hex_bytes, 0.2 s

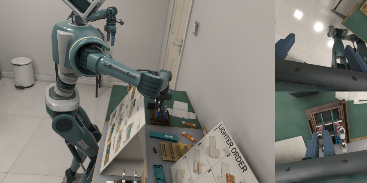R 183 627 1052, 0 98 18, 100 0 -2, 10. L -151 427 1565, 0 100 0, 36 0 -93, 110. Base. Camera 708, 5 46 89, 99 -11 0

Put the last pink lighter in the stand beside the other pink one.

7FB80182C800800800EED800800800800800800000800800800
